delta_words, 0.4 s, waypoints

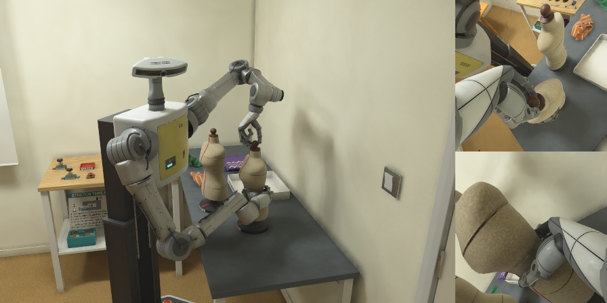R 131 787 1659, -28 7 96, 96 0 28, 90, tips 10 -5 133, 25 101 135, 6 102 135, -11 104 131. L 122 560 1675, 39 92 -5, 91 -40 -9, 22, tips 15 -29 134, 25 -67 135, 7 -68 135, -11 -46 60. Base. Camera 985, 0 34 94, 100 0 0

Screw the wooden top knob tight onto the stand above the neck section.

R left 1 near 1 tipaway 0 close 17t500524503i499481500m500489500r500497501 L right 3 away 2 tipaway 1 cw 52 close 14t497479494i498511496m500509496r500501501 B500500500
